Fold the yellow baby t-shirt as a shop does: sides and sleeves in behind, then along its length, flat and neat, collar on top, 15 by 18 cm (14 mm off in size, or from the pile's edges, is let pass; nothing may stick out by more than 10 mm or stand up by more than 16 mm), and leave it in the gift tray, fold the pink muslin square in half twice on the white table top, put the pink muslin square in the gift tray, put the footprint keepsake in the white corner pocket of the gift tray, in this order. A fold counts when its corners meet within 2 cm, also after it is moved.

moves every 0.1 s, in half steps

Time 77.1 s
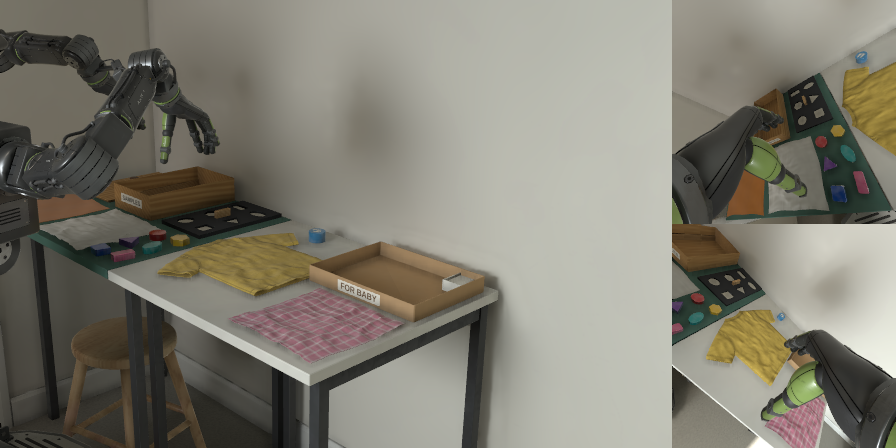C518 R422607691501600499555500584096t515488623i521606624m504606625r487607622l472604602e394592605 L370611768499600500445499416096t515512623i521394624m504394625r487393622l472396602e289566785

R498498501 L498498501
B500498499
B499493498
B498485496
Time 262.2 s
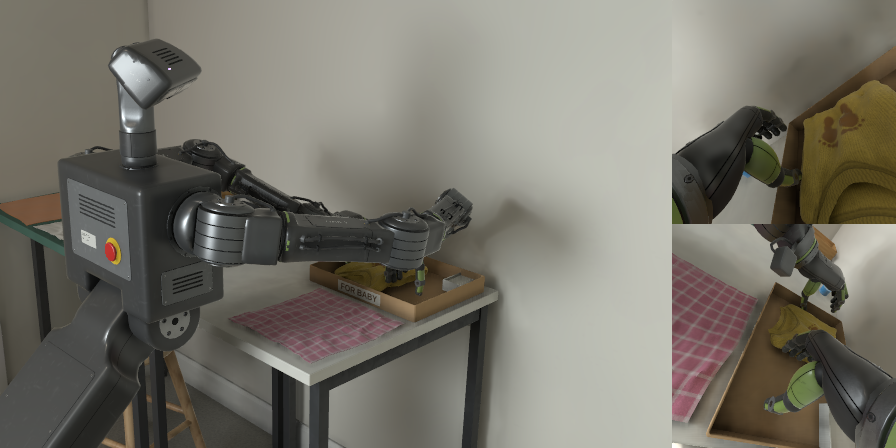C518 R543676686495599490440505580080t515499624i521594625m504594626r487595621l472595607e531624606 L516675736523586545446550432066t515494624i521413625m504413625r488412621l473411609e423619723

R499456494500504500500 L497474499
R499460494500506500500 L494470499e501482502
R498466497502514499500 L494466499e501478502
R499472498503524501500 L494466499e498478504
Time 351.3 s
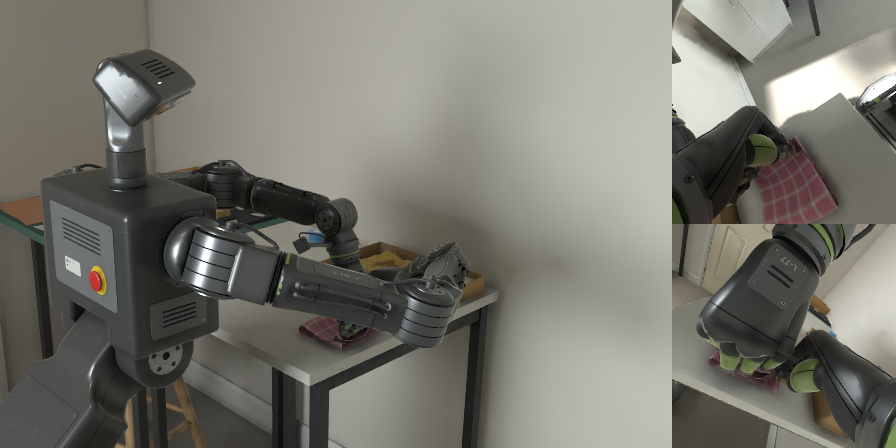C518 R523678645473595516432470567000t514542625i519549625m504549626r488547622l472549609e536634552 L507678628477595522432468566000t512457625i517450625m503452626r488453621l473451609e441620678

R492500503504500502500 L490500504
R494500501 L494500501501500502500
R497504499501502502500 L494502499
R497504499501502502500 L496504498
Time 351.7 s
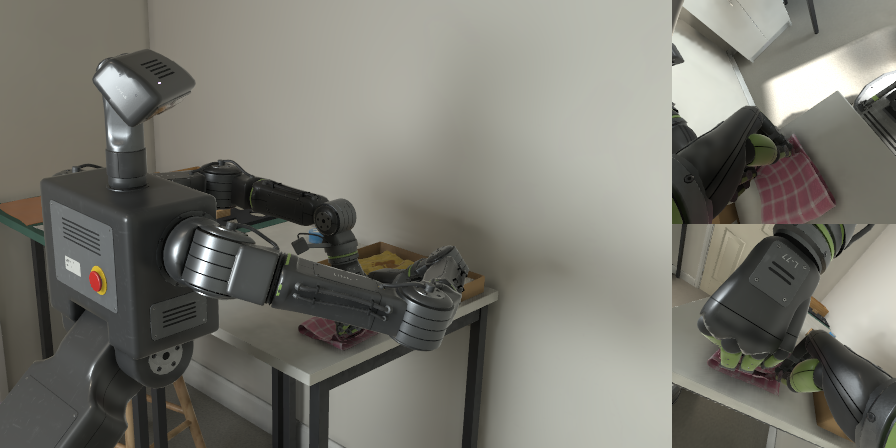C518 R522679646472594518433468567000t514542625i519549625m504549626r488547622l472549609e536635552 L506679629476594523433467566000t512457625i517450625m503452626r488453621l473451609e441620679

R497506499501500502500 L497506499501500502500
R497508499 L497508499
R499508498503500501500 L497508499
R499506498 L497506499
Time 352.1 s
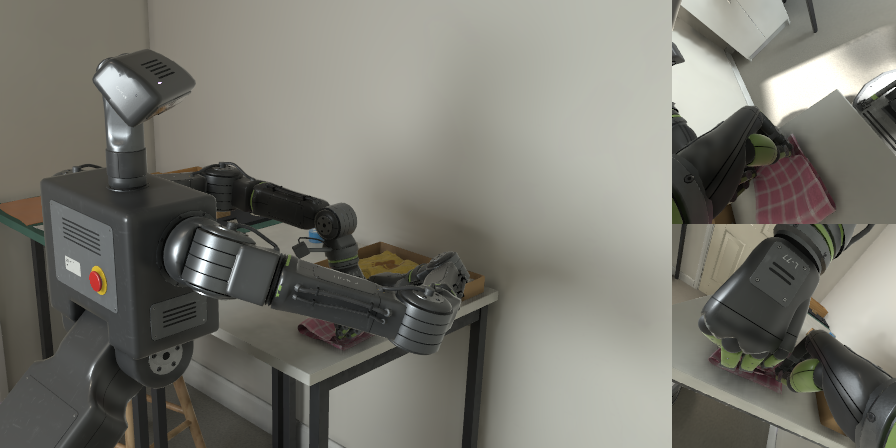C518 R522681645471594519433466566000t514542625i519549625m504549626r488547622l472549609e535637551 L506681629476594524433466566000t512457625i517450625m503452626r488453621l473451609e441621678

R497502499500500500500
hold
hold
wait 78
L499498498499500498500
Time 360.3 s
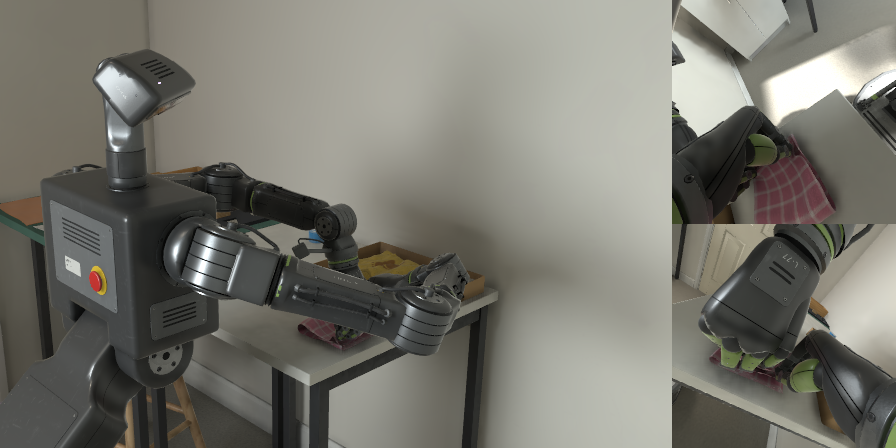C518 R522682645471594519433466566000t514542625i519549625m504549626r488547622l472549609e535637551 L506681629476594523433466566000t512457625i517450625m503452626r488453621l473451609e441622678

L500496496497500495500t505484494i503509497m501502498r499495501l498495501
L501494494494500494500t504502499i503495500m500491500r499486501l498486502
L502492496493500493500t504513500i501482501m500485500r500483501l499479501
L501492497492500491500t502519500i500482500m500485500r500482501l501484500
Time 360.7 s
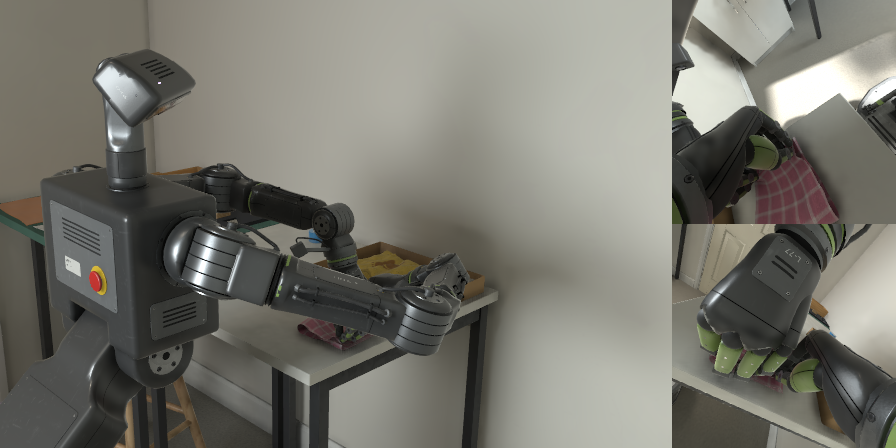C518 R522682645471594519433466566000t514542625i519549625m504549626r488547622l472549609e535637551 L507680628480596519431472567008t515463625i520440626m503441626r487438622l471434610e440623679

L499490498492500491500i501486500m501488500r501489499l501493499
L499488498492500491500m501492500l501496499
L497484499492502491500
L497478502492500491500i500499500
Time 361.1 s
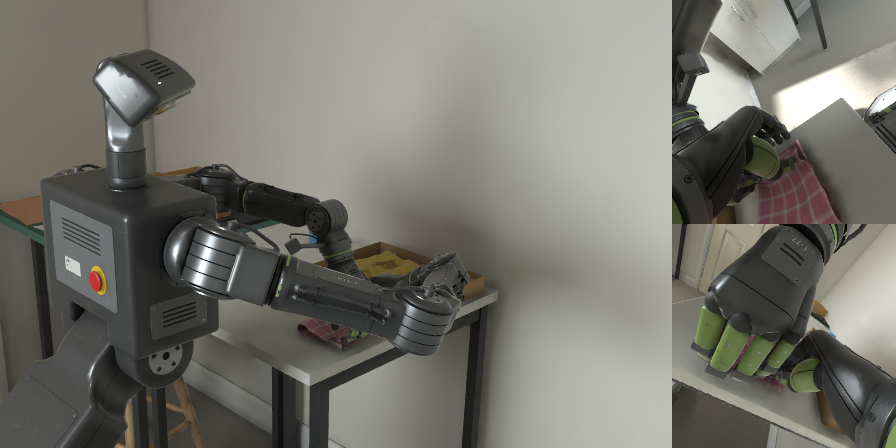C518 R522682645471594519433466566000t514542625i519549625m504549626r488547622l472549609e535637551 L507678627487598513430481569029t515475625i521431626m504431626r488430621l472428609e437624682

L495474503491500494500
L496474505491500494500
L496476505493500493500
L494482513495500496500
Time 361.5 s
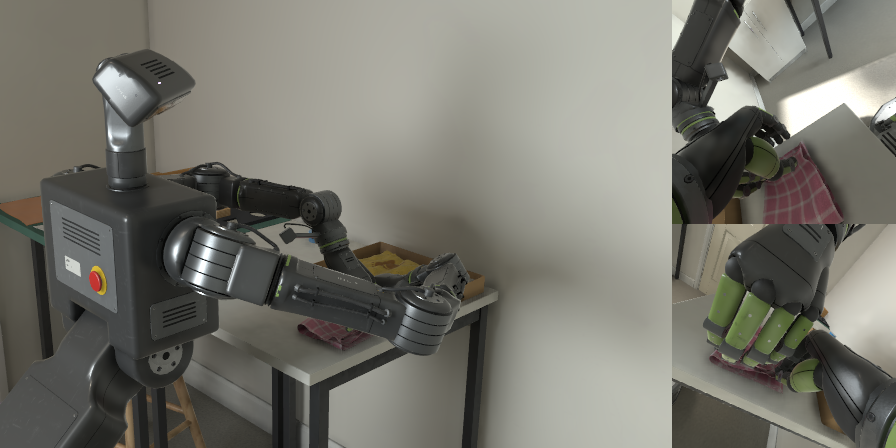C518 R522682645471594519433466566000t514542625i519549625m504549626r488547622l472549609e535637551 L507673628492599508429489570030t515475625i521431626m504431626r488430621l472428609e434624685

L489488523497500502500e487490513
L483490537497500507500
L478490549497498507500
L473494559
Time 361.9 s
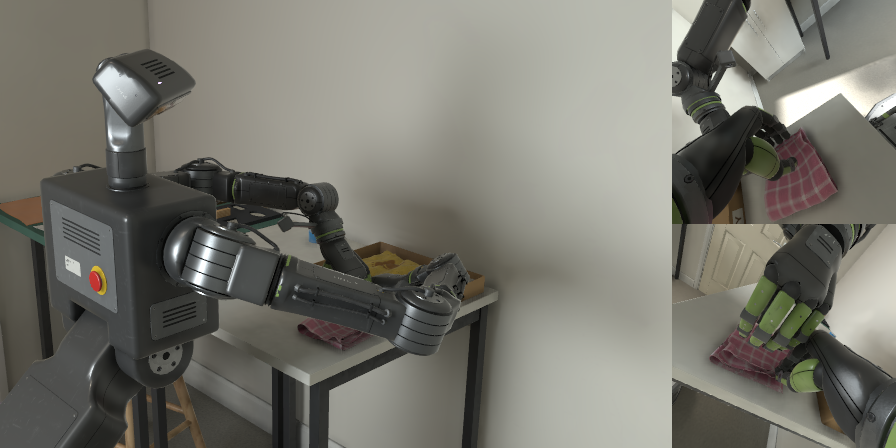C518 R522682645471594519433466566000t514542625i519549625m504549626r488547622l472549609e535637551 L504671635488599506429488570030t515475625i521430626m504431626r488430621l472428609e429623689

L470494566498500504500
L469494568499500506500
R497498499 L469496568499500506500
L470498566
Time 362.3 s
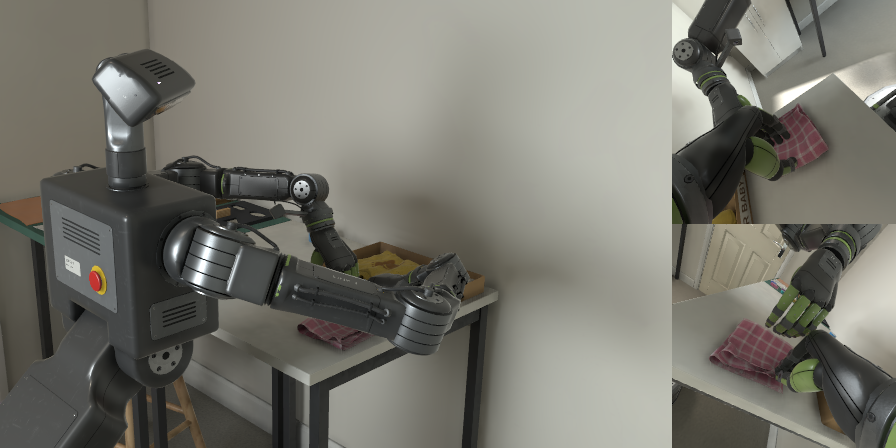C518 R522682645471594519433466566000t514542625i519549625m504549626r488547622l472549609e535637551 L497671652485599504430487570030t515475625i521430626m504431626r488430621l473428609e420623695

L473498559499498503500
L482500535499498503500
L493504511
L498508501
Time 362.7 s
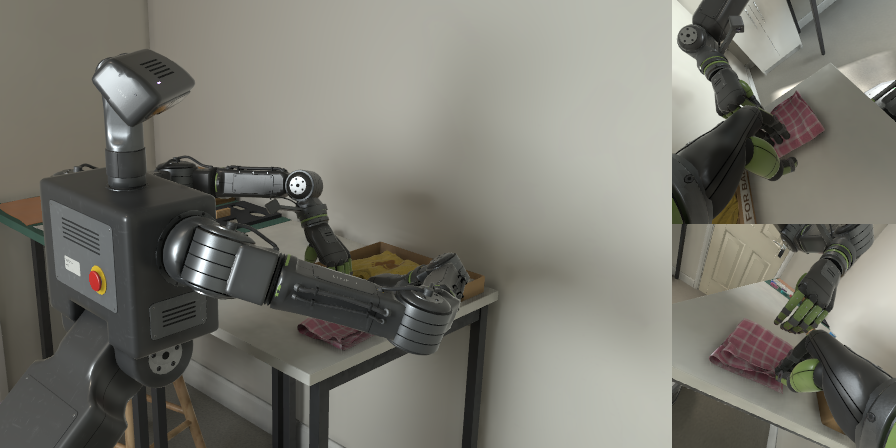C518 R522682645471594519433466566000t514542625i519549625m504549626r488547622l472549609e535637551 L494671658484599503429486569030t515475625i521430626m504431626r488430621l473428609e415624697

L499512498
L498516497
L497518499e502502499
L497520499
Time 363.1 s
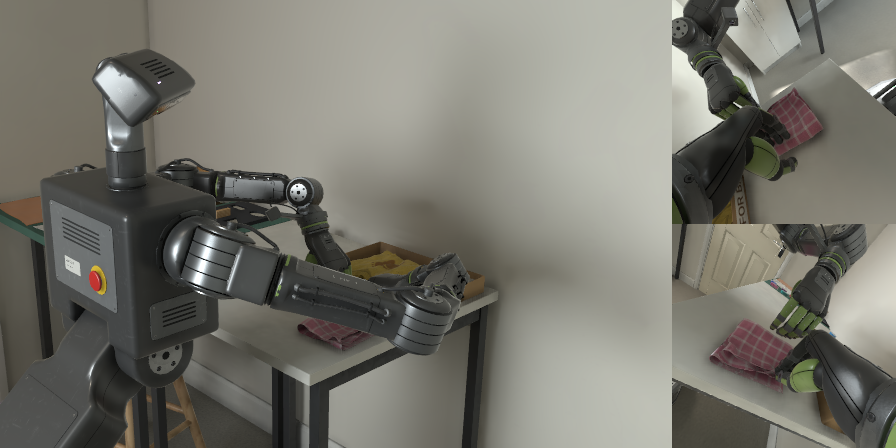C518 R522682645471594519433466566000t514542625i519549625m504549626r488547622l472549609e535637551 L494675658484599504430486569030t515475625i521430626m504431626r488430621l473428609e415625697

L498520501
L497520499
L497520499
L497518499
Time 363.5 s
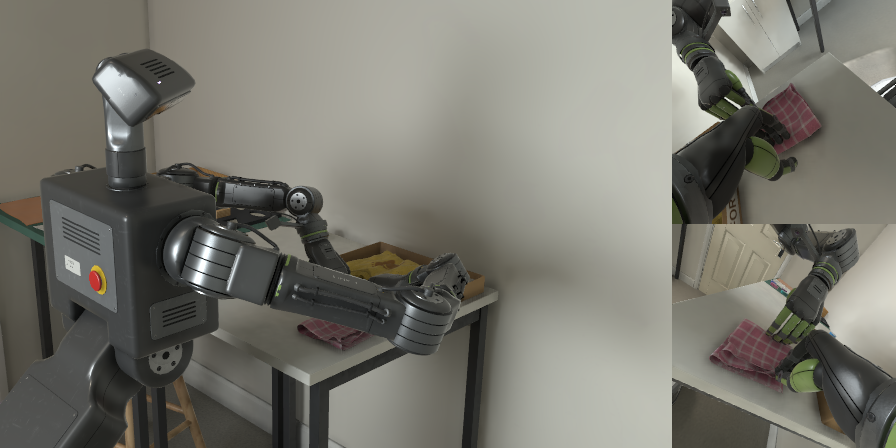C518 R522682645471594519433466566000t514542625i519549625m504549626r488547622l472549609e535637551 L494680658484599504429486569030t515475625i521430626m504431626r488430621l473428609e415628697

L498514501
L498510501
L497506499
hold
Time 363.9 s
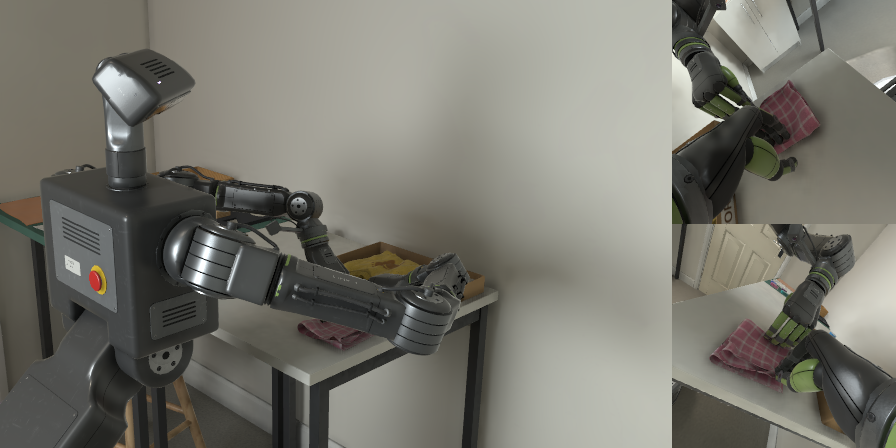C518 R522682645471594519433466566000t514542625i519549625m504549626r488547622l472549609e535637551 L494683658484599504429486569030t515475625i521430626m504431626r488430621l473428609e415629697

hold
hold
R499496498496500498500t503519492i500490496m500495496r499502500l500501500
R501494497493500493500t502505497i501501500m500505499r499511501l498508501
R500494496490500492500t501488500i501515501m500513500r499519500l499517501
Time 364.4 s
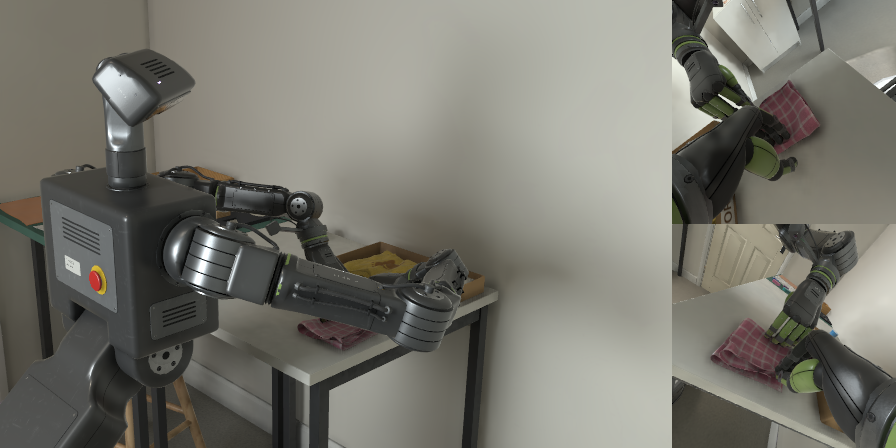C518 R522681645474595516432470567000t514542624i520552626m503552626r487553622l471554610e535636552 L494683658484599504429486569030t515475625i521430626m504431626r488430621l473428609e415629697

R498494497489500490500t501481501i502518500m501516500r500519500l500520500e506476506
R496494498488500489500t501481501i501518500m501514499r501513499l501513499
R496494498488500489500t500490500i501509499m500510499l501506499
R494496499486498490500t500497500m500505500l501503499
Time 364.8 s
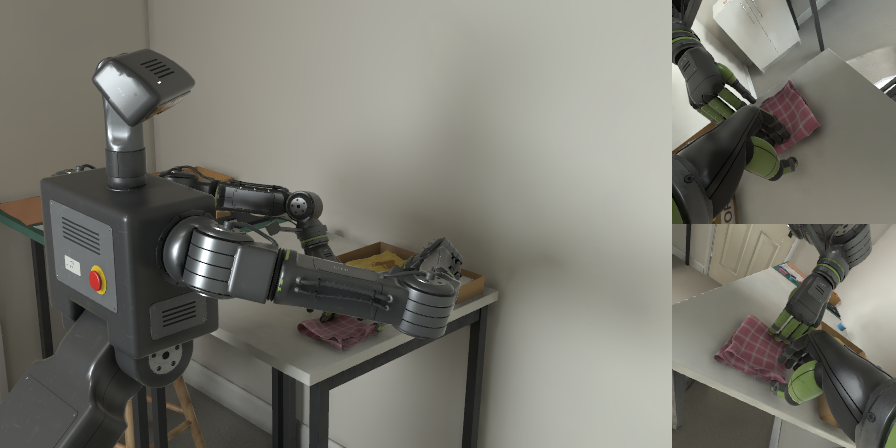C518 R523681644481598507430482569031t515524625i521570625m504569625r488570621l472571609e537631553 L494683658484599504429486569030t515475625i521430626m504431626r488430621l473428609e415629697

R493496500484498486500
R488498503483500484500t500501500 Lm499500500
R484498505482500483500 Lm499500499
R486498504481500481500
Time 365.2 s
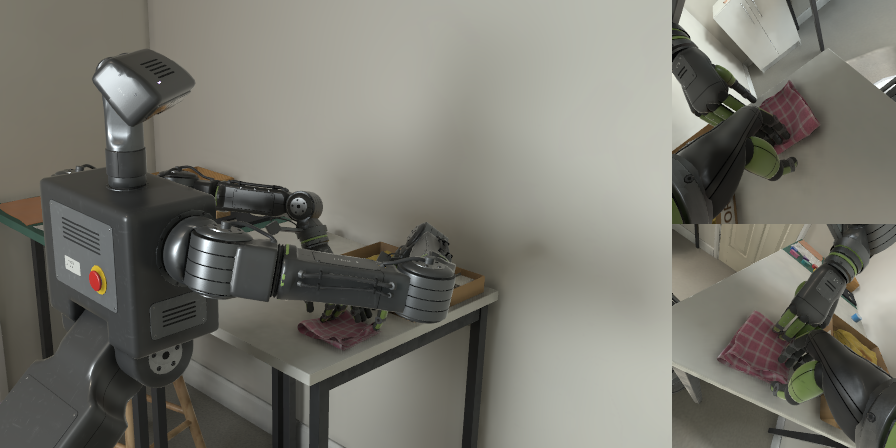C518 R521681644493600494429500570031t515524625i521570625m504570625r488570621l473572609e537627558 L494683658484599504429486569030t515476625i521430626m503431625r488430621l473428609e415629697

R486498504482500483500m500499500 Lm500499500
R489502502487500487500
R493502500491500489500 Lm501500501
R494502499493500493500
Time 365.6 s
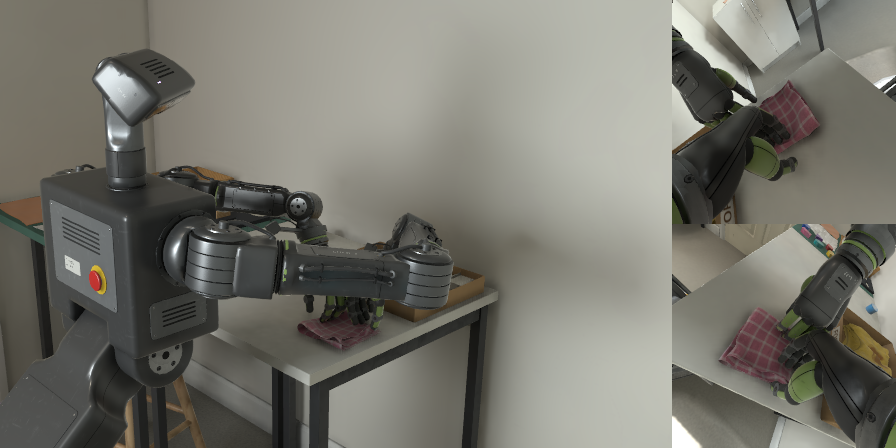C518 R520681644503599485430513570030t515524625i521570625m504569625r488570621l473572609e537624562 L494683658484599504429486569030t515476625i521430626m504431625r488431621l473428609e415629697

R496504498494498494500m500501500
R498506497495498496500 Lr499499501
R498504497495500496500
R499502498
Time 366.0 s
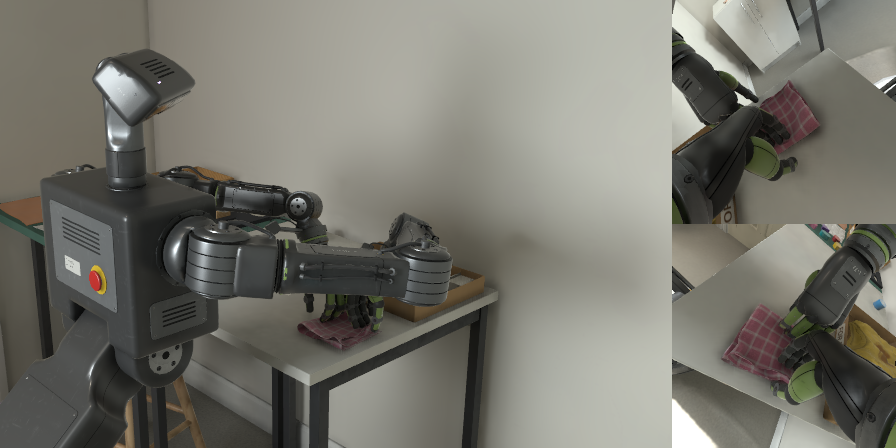C518 R521683643506598481430518570030t515524625i521570625m504569625r488570621l473572609e537623564 L494683658484599504429486569030t515476625i521430626m504431626r487430622l473428609e415629697

R499498498m500501500 Lr500499500
R502498496
R503498493m500501500
R505498492
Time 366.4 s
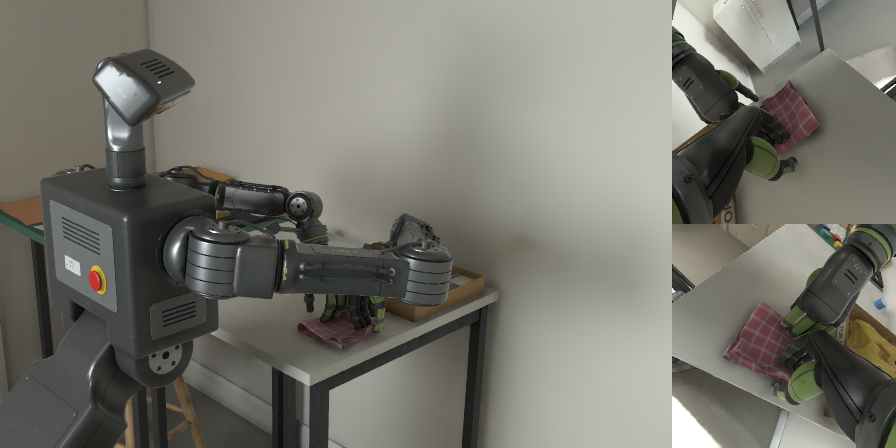C518 R521683643506598481430518569031t515524625i521570625m504570625r488570621l473572609e537623563 L494682658484599504429486569030t515476625i521430626m504431626r487430622l473428609e415629697

R506498491
R506498491m500499500
R506498491 Lr500501500
R508498490e502494492
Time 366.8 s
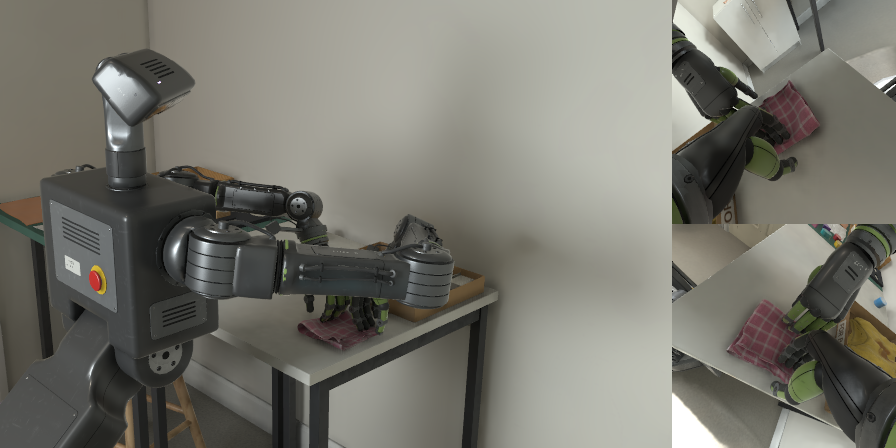C518 R523683641506598481430518569030t515524625i521570625m504570625r488570621l473572609e537623562 L494682658484599504429486569030t515476625i521430626m504431626r487430622l473428609e415629697

R510498489
R509498492
R507498493
R506498491
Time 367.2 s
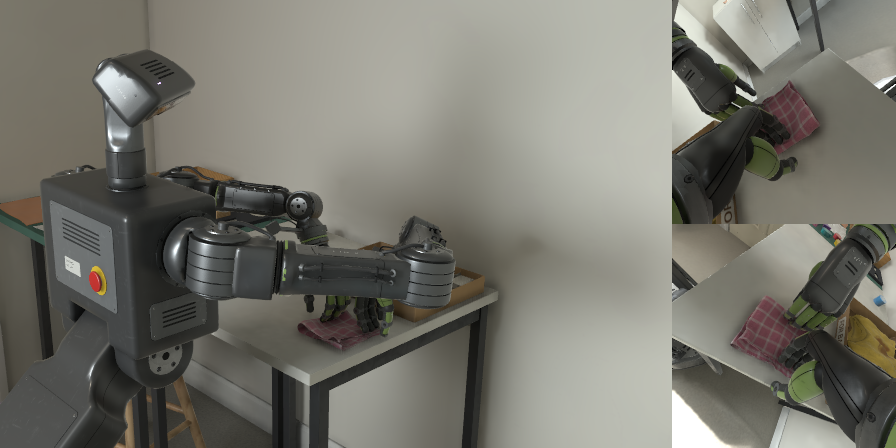C518 R525683639506598481430518569030t515524625i521570625m504569625r488570621l473572609e537622560 L494682658484599504429486569030t515476625i521430626m504431626r487430622l473428609e415629697

R506498491
R505498492
R504498495
R502498496
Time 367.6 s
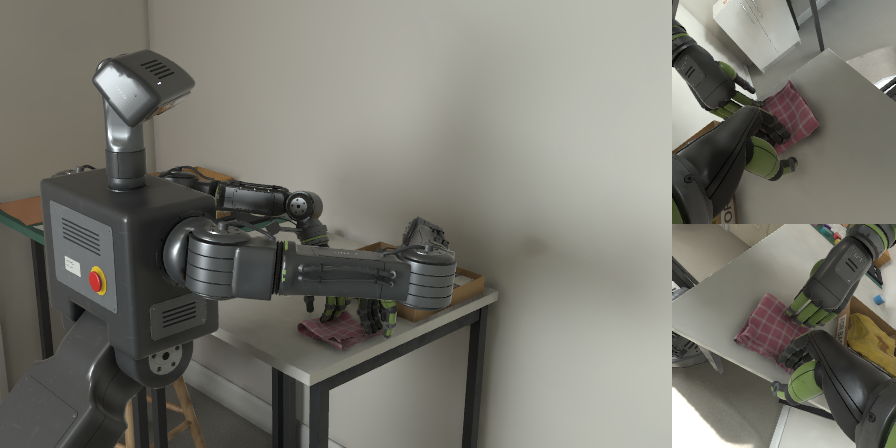C518 R527683638506598481430518569030t515524625i521570625m504569625r488570621l473572609e538622559 L494682658484599504429486569030t515476625i521430626m504431626r487430622l473428609e415629697

R501498497
hold
hold
R497492499 L497492499
R497484499 L497488499
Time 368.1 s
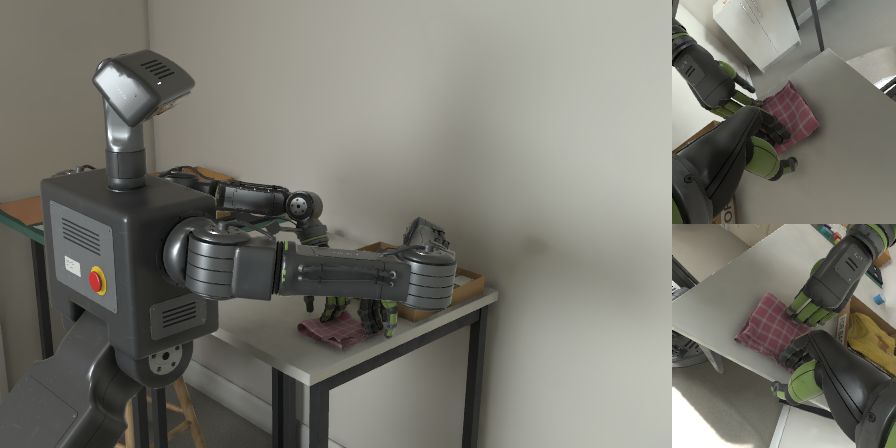C518 R527683637506598481430518569030t515524625i521570625m504569625r488570621l473572609e538622558 L494682658484599504429486569030t515476625i521430626m504431626r487430622l473428609e415629697

R497480499 L500484500
R497478499 L499482498
R499476498 L497478499
R499474498 L498478501
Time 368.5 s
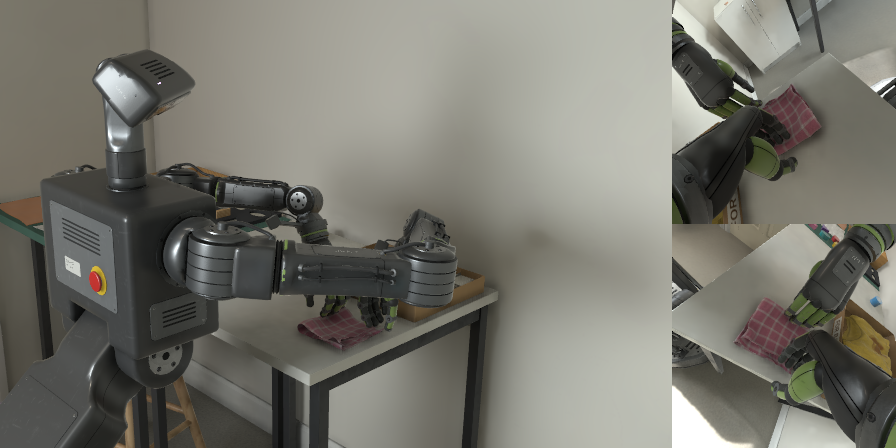C518 R527678637506598481430518569030t515524625i521570625m504569625r488570621l473572609e538621558 L494679658484599504429486569030t515476625i521430626m504431626r487430622l473428609e415627697

R498472501502500499500 L498478501
R497470502503500501500 L497478499
R495470503505502504500 L493478497500498496500
R491470508506504506500 L491480496501496490500
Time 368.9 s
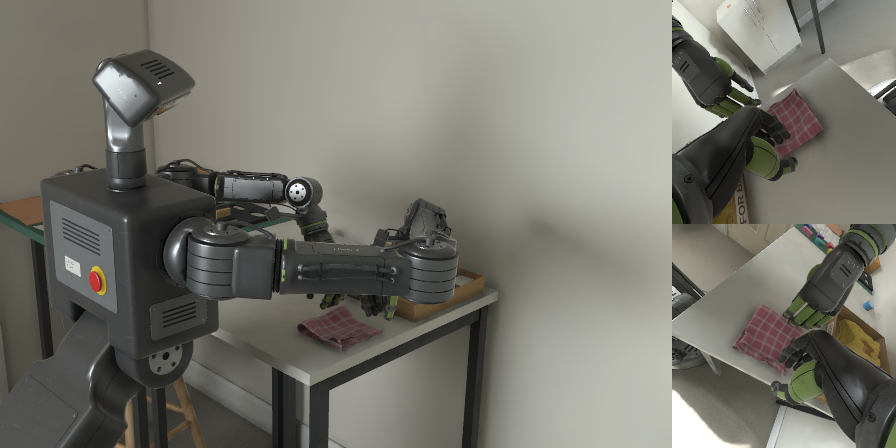C518 R527673638505598483430515570030t515524625i521570625m504569625r488570621l473572609e538619557 L494674658485599503429487569030t515476625i521430626m504431626r487430622l473428609e414626698

R483470515507506507500e500490504 L487480494500496488500
R478470521507506507500 L481480493499496487500
R475472525507504507500 L479482492500496488500
R475474527507504507500 L478484490500496488500
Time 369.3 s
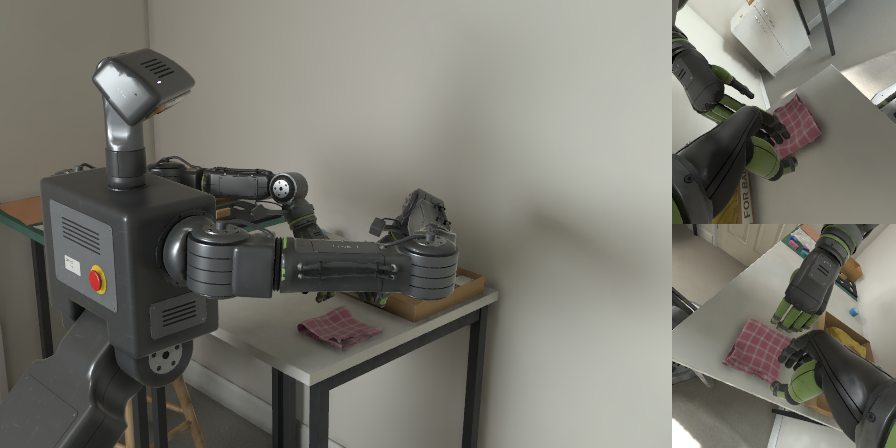C518 R523667642499599488433508573030t515524625i521570625m504569625r488570621l473572609e538617558 L491671656494600503426493567030t515476625i521430626m504431626r487430622l473428609e408625700

R476476529506504506500 L477484489499496491500
R473478529506504506500 L477486489499496491500e473490510
R475480525505504504500 L479488489499496491500e475492509
R479482520504504502500 L480490491
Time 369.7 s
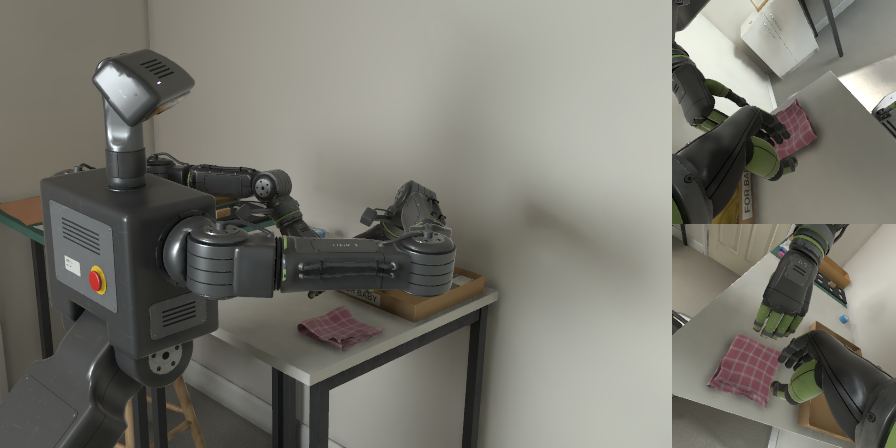C518 R517662649494600493435502576030t515524625i521570625m504569625r488570621l473572609e538617561 L487668654501600503423499564030t515476625i521430626m504431626r487430622l473428609e402624702

R487488513504502502500 L487494494499498498500
R495496503
hold
hold
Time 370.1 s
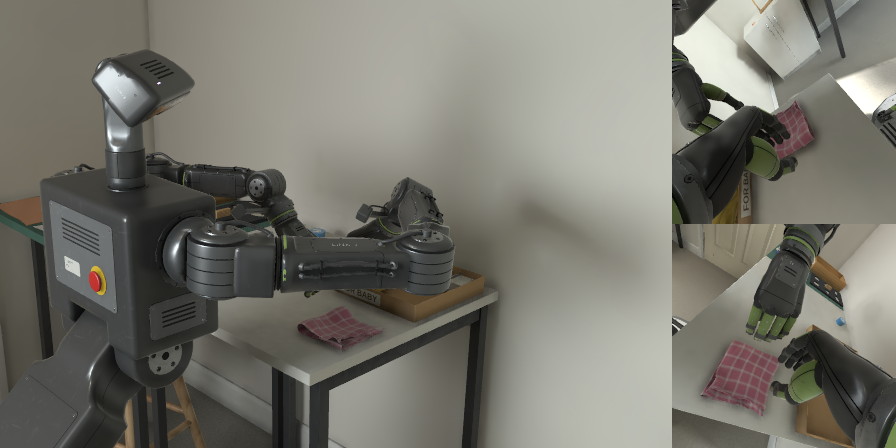C518 R516661650493600494435500576030t515524625i521570625m504569625r488570621l473572609e538617562 L486667654502600502423500564030t515476625i521430626m504431626r487430622l473428609e400624703

hold
hold
R498498501499508498500t500496500i500503501m500504500r500504500l500504500 L498498504
R498498501499516498500 L498496508502498499500
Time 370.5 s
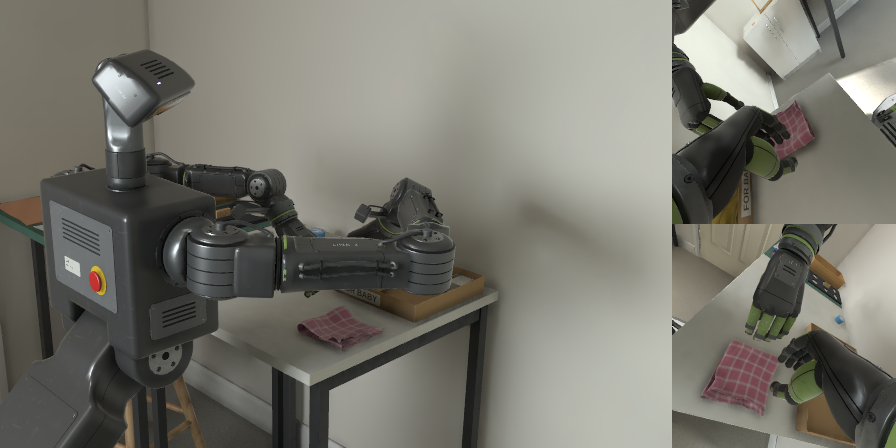C518 R516661651493600494439500579034t515523625i521572626m504571625r488572621l473574609e538617562 L486667654502600502423500564030t515476625i521430626m504431626r487430622l473428609e400624703

R498498501500522500500i500503500e503486489 L495496515500494500500
R498498501500524500500 L494494520500492500500
R498498501499524498500 L494492528500490500500
R498502501497524499500 L492492533500488500500
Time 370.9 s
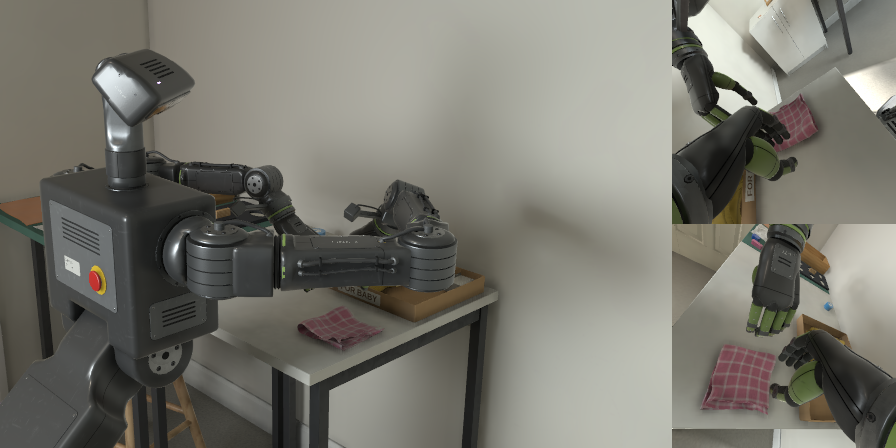C518 R516661651493600495454501589038t515521625i521573625m504573625r488574621l472576609e538614559 L485666659502600503419500558030t515476625i521430626m504431626r487430622l473428609e397623704

R498502504500526500500 L491490539497484499500
R497502502500528500500 L491490543497484499500
R498502501500530500500 L491490546500484500500
R498502501499530498500 L491490546500482500500
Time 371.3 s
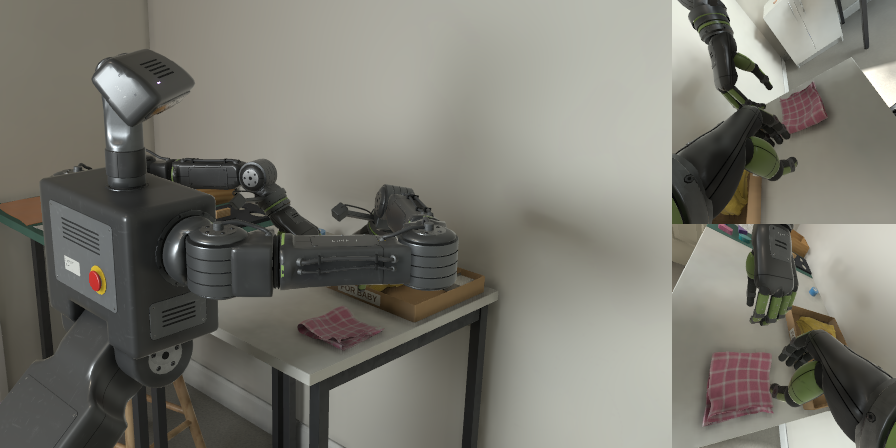C518 R516662652492600497474501597038t515521625i521574625m504573625r488574621l472576609e538613556 L483665669501600502412500548030t515476625i521430626m504431626r487430622l473428609e391622705

R498504501497530499500 L490488549500482500500
R497504502498530501500 L488488550498482501500
R498506501498532501500 L490488549498482501500
R498506501499532498500 L489490547500482500500
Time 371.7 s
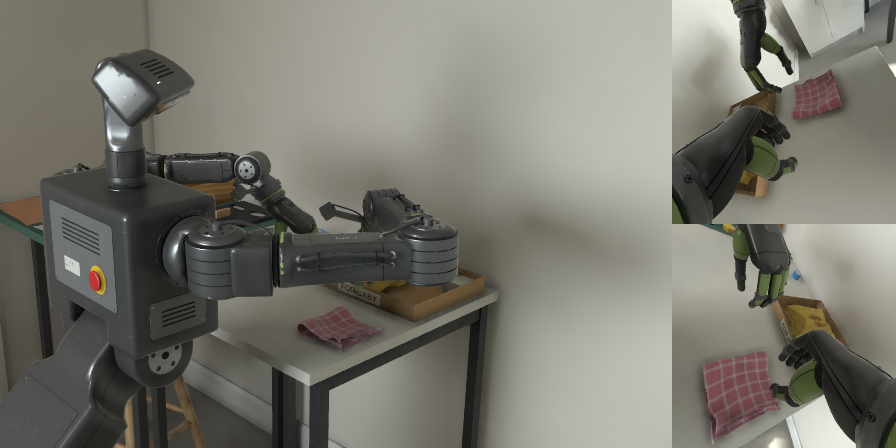C518 R516664652491600498497502600038t515521625i521574625m504573625r488574621l472576609e538611555 L481662680501600501406500535030t515476625i521430626m504431626r487430622l473428609e386621705

R498506501499532498500 L490490544500482500500
R498506501499534498500 L491490543500484500500
R498508501498534501500 L494490539500486500500
R497508499498534501500e499492510 L493490535498486501500
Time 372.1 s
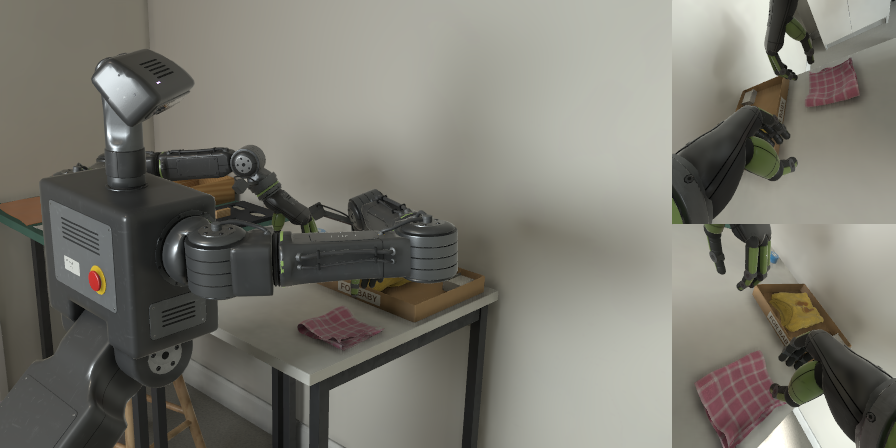C518 R516666653491600499522503597038t515521625i521574625m504573625r488574621l472576609e538610556 L479661689500600500403500524030t515476625i521430626m504431626r487430622l473428609e382621705

R497508499497534499500 L492492529498488501500
R500508500499532498500 L493494523500492500500
R499510498500532500500 L495496515500494500500
R497510499498534501500 L498496508500496500500
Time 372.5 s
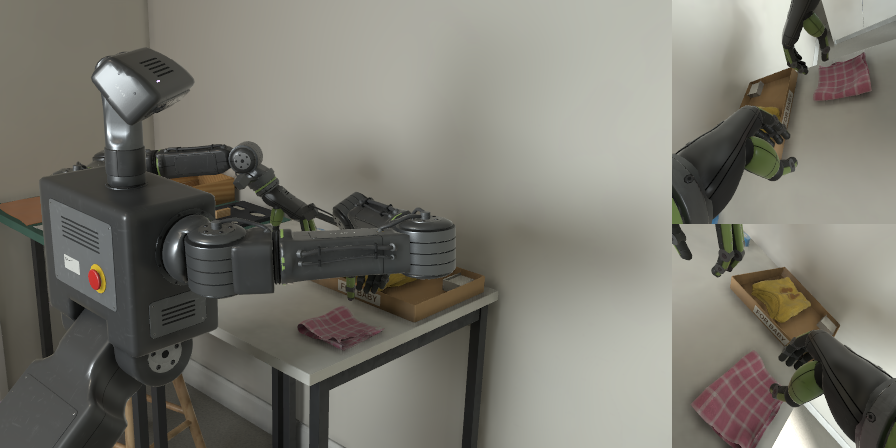C518 R516668653492600501543503590038t515521625i521574625m504573625r488574621l472576609e538610559 L478660694500600499402500518030t515476625i521430626m504431626r487430622l473428609e380620705

R497510499497532499500 L499496503
R499508498497530499500
R499508498500526500500
R499508498500520500500 L499498498
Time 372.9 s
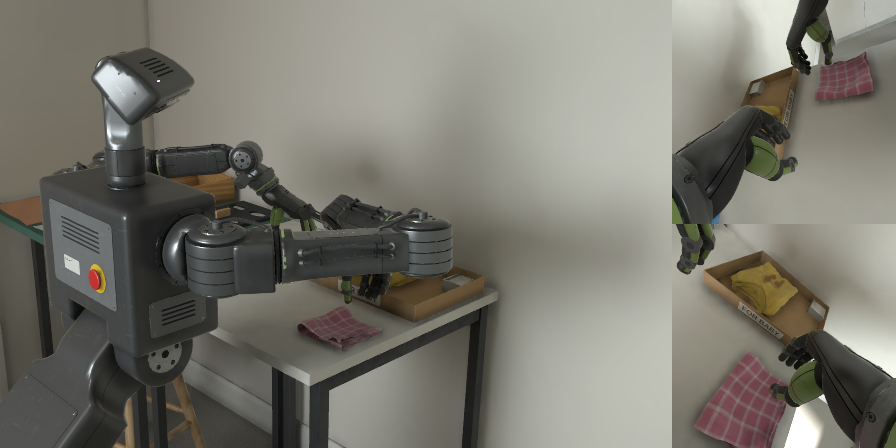C518 R516670653492600502562503578038t515521625i521574625m504573625r488574621l472576609e537611564 L478660694500600499401500517030t515476625i521430626m504431626r487430622l473428609e380620705

R499510498499512498500
R499512498499508498500
R499512498500506500500
R499512498
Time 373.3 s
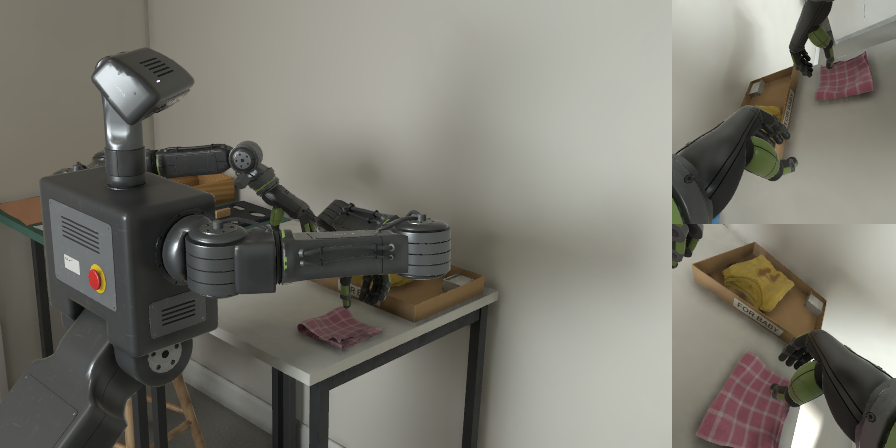C518 R515673653493600502568503573038t515521625i521574625m504573625r488574621l472576609e537613566 L478660694500600500401500517030t515476625i521430626m504431626r487430622l473428609e380620705

R499512498500502500500
R499512498500504500500e500500504
R499510498500504500500
R499508498500504500500
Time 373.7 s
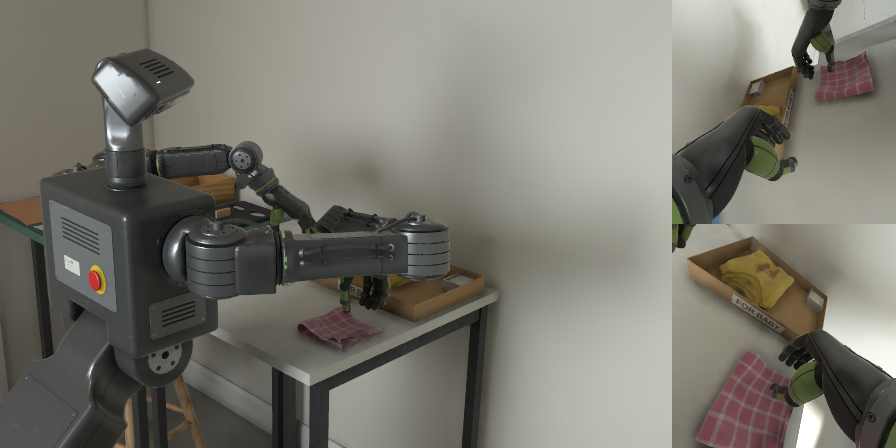C518 R515676653493600502570503572038t515521625i521574625m504573625r488574621l472576609e537614567 L478660694500600500402500517030t515476625i521430626m504431626r487430622l473428609e380620705

hold
hold
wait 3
R501498497 L501498497
hold
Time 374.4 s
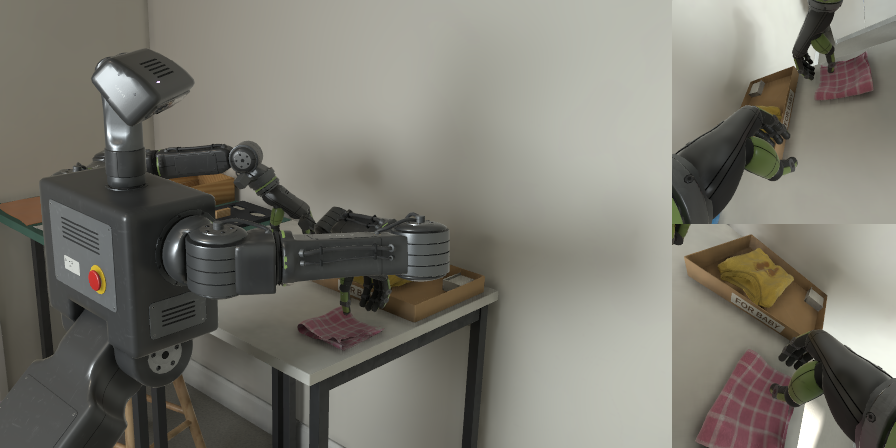C518 R516676653493600502570503571038t515521625i521574625m504573625r488574621l472576609e537614567 L479660694500600500402500517030t515476625i521430626m504431626r487430622l473428609e380620705

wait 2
R499500498
R499502498
R500506496
R500508496
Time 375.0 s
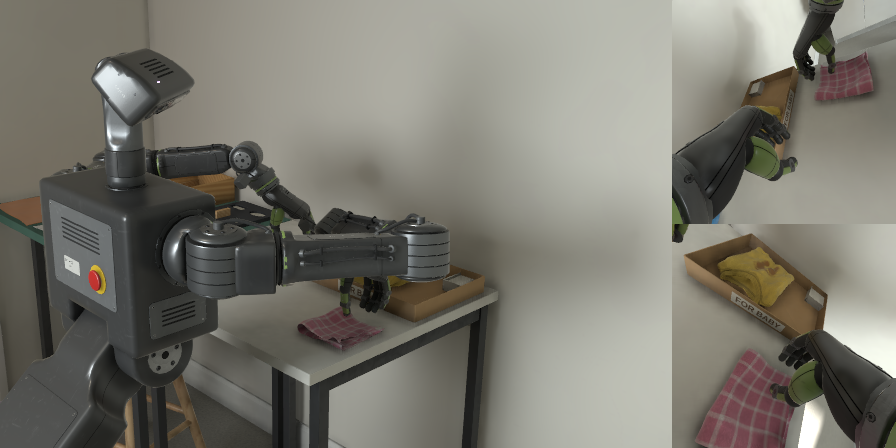C518 R516677653493600502570503571038t515521625i521574625m504573625r488574621l472576609e537615567 L479660694500600500402500517030t515476625i521430626m504431626r487430622l473428609e380620705

R498510497
R498512497
R498514497
R499514498
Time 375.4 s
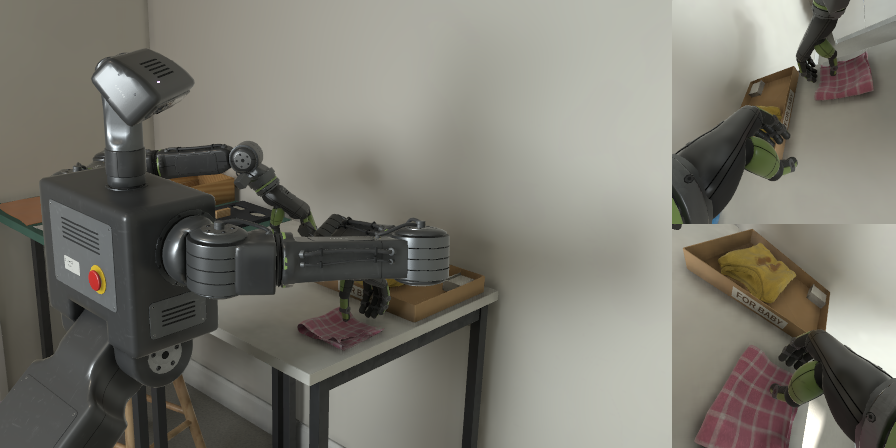C518 R515680653493600502570503571038t515521625i521574625m504573625r488574621l473576609e537616567 L479660694500600500402500517030t515476625i521430626m504431626r487430622l473428609e380620705

R499514498
R498512497502500499500
R498510497
R500508496
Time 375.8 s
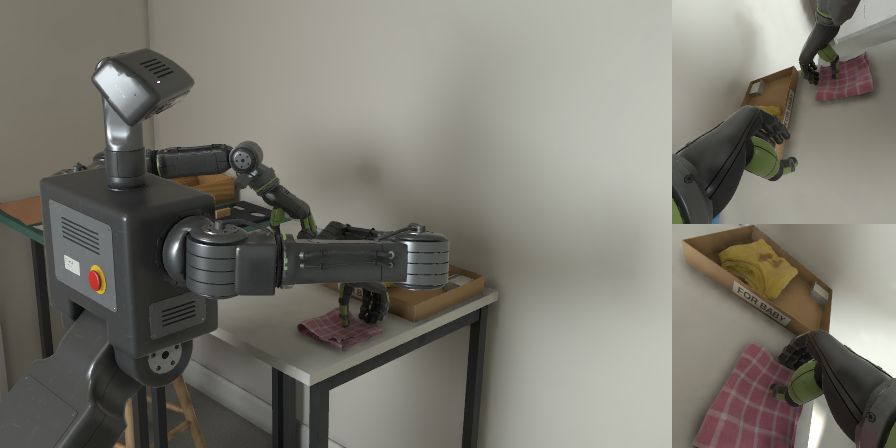C518 R515683652493600503570503571038t515521625i521574625m504573625r488574621l472576609e537618567 L479660694500600500402500517030t515476625i521430626m504431626r487430622l473428609e380620705

R501506497
R499504498
hold
hold
